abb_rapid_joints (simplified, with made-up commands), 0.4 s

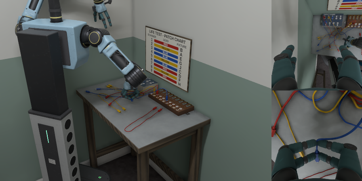R joints -14 51 -18 117 40 -83 84, 313 -300 38, -2 0 -100, 62 -79 -1, 0, tips 19 -7 110, 19 9 110, -19 11 109, -19 -9 109. L joints 155 -7 -126 80 -32 71 -64, 446 -61 500, 29 2 -96, -52 -84 -17, 112, tips 19 66 131, 19 -66 131, -19 -66 131, -19 66 131. Torso joints 794. Base. Camera -1132 -926 853, 84 34 -43, 37 -93 -2
T_ROB_R: MoveAbsJ [-13.6,50.7,-18.4,117.1,40.4,-83.4,84.0], v10, fine, tool0;
T_ROB_R: g_MoveTo 0.0;
T_ROB_R: Set_thumb [18.6,-7.1,109.8];
T_ROB_R: Set_index [18.6,8.5,109.7];
T_ROB_R: Set_middle [-18.6,10.6,109.4];
T_ROB_R: Set_ring [-18.6,-9.2,109.3];
T_ROB_L: MoveAbsJ [154.7,-6.5,-126.3,80.2,-31.7,71.3,-63.6], v10, fine, tool0;
T_ROB_L: g_MoveTo 111.7;
T_ROB_L: Set_thumb [18.6,66.1,131.1];
T_ROB_L: Set_index [18.6,-66.1,131.0];
T_ROB_L: Set_middle [-18.6,-66.1,131.0];
T_ROB_L: Set_ring [-18.6,66.1,131.0];
Set_torso [794.4];
Set_base [0.0,0.0,0.0];

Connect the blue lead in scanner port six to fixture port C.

T_ROB_R: MoveAbsJ [-35.8,51.3,15.7,128.3,52.5,-72.4,92.2], v400, fine, tool0;
T_ROB_R: Set_thumb [18.6,-3.3,107.6];
T_ROB_R: Set_index [18.6,3.0,106.6];
T_ROB_R: Set_middle [-18.6,5.8,106.8];
T_ROB_R: Set_ring [-18.6,-4.4,106.6];
T_ROB_L: MoveAbsJ [154.8,-6.5,-126.3,80.3,-31.7,71.3,-63.6], v10, fine, tool0;
